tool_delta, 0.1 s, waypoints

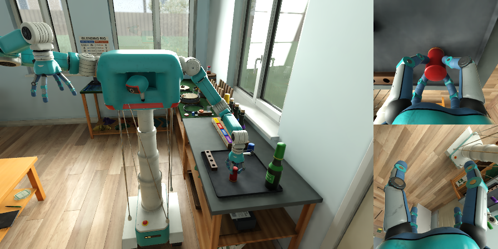R -511 245 759, 0 100 0, 99 0 15, 126, tips 0 -73 123, 72 0 123, 0 72 123, -72 0 123. L 277 719 902, 0 100 2, 80 1 -59, 37, tips 0 25 123, 25 0 123, 0 -25 123, -25 0 123. Base. Camera 793, 1 44 90, 100 -2 0

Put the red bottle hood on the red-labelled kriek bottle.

R500500500t500500500i500500500m500500500r500500500 L500500470500500500485t500497499i496500499m500504498r504500498 B500500500
